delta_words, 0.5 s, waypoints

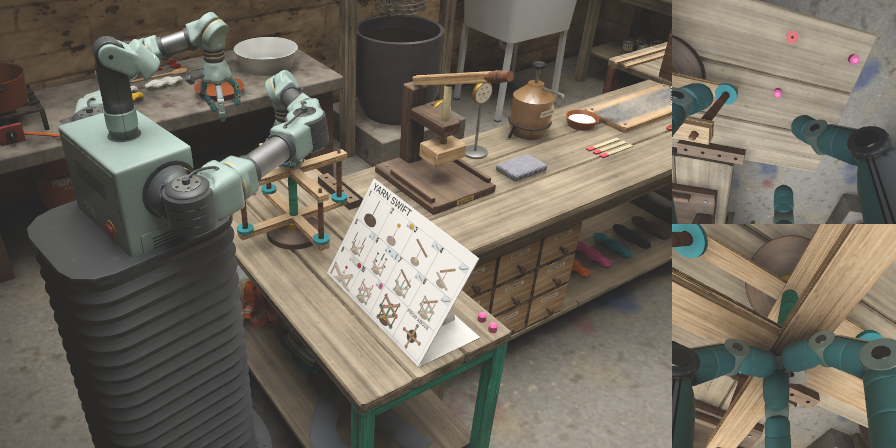R -131 961 1716, 6 100 2, -53 2 85, 8, tips 0 -15 131, 14 -1 130, -6 -3 126. L -354 866 1899, 0 100 0, -97 0 25, 82, tips 0 15 147, 56 -33 147, -57 -33 146. Base. Camera 1959, 0 56 83, 100 1 0

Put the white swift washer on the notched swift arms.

R left 1 down 3 away 4 tipaway 1 close 5t500519489i475495484m517497490 L right 1 down 1 away 1 open 1t500501501i500499501m500500500
